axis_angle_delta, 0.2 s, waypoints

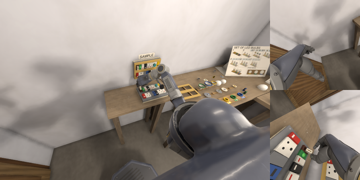R 535 -404 80, 48 -13 -87, 28 96 1, 10, tips 15 29 124, 15 65 125, 6 44 75, -10 40 66, -21 39 60. L 390 322 315, 0 0 -100, -100 0 0, 96, tips 15 12 123, 21 -106 124, 4 -106 125, -13 -107 122, -28 -104 102. Base. Head -35 45. Camera 100 -46 586, 59 -40 -70, -57 -82 0

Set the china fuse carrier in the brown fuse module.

right position: 0.0 0.0 -1.5; thumb: 0.0 0.0 0.0; index: 0.0 0.0 0.0; middle: 0.0 0.0 0.0; ring: 0.0 0.0 -0.1; little: 0.0 0.0 0.0
left position: 0.0 0.0 0.0
base: 0.0 0.0 0.0
